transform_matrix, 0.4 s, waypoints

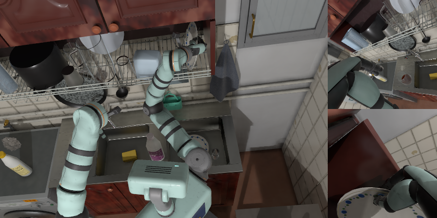R 283 -555 1690, 65 -71 -27, -76 -60 -25, 0, tips 11 33 104, 17 41 105, 3 47 104. L 280 -8 1706, 0 0 -100, -100 0 0, 81, tips 13 10 103, 18 -89 104, 3 -89 105. Camera -302 108 2485, 47 -33 -82, -72 -68 -14
right matrix: -0.017 -0.760 0.650 0.283 -0.365 -0.601 -0.711 -0.555 0.931 -0.249 -0.267 1.690; gripper: 0.000; thumb: 0.011 0.033 0.104; index: 0.017 0.041 0.105; middle: 0.003 0.047 0.104
left matrix: 0.000 -1.000 -0.001 0.280 -1.000 0.000 0.000 -0.008 0.000 0.001 -1.000 1.706; gripper: 0.081; thumb: 0.013 0.010 0.103; index: 0.018 -0.089 0.104; middle: 0.003 -0.089 0.105

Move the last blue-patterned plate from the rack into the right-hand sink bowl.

right matrix: -0.021 -0.759 0.650 0.261 -0.362 -0.601 -0.713 -0.545 0.932 -0.250 -0.263 1.742; thumb: 0.018 0.063 0.087; index: 0.015 0.020 0.093; middle: 0.004 0.039 0.100
left matrix: 0.001 -1.000 0.000 0.281 -1.000 -0.001 0.000 -0.008 0.000 0.000 -1.000 1.706
